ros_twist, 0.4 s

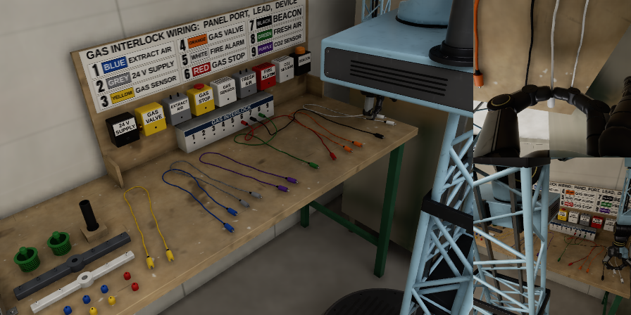R 404 -446 51, -7 -9 -99, 16 -98 7, 0, tips 0 -13 158, 30 126 155, 0 10 160, -30 126 155. Base. Camera -261 834 757, 65 -55 -53, -69 -72 -9

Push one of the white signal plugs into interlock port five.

twist: {linear: {x: 0.060, y: 0.084, z: 0.087}, angular: {x: 0.08, y: 0.01, z: 1.07}}
gripper: {position: 0.000}
thumb: {thumb_x: 0.000, thumb_y: 0.000, thumb_z: 0.000}
index: {index_x: 0.000, index_y: 0.000, index_z: 0.000}
middle: {middle_x: 0.000, middle_y: 0.000, middle_z: 0.000}
ring: {ring_x: 0.000, ring_y: 0.000, ring_z: 0.000}
cmd_vel: {linear: {x: 0.000, y: 0.000}, angular: {z: 0.000}}
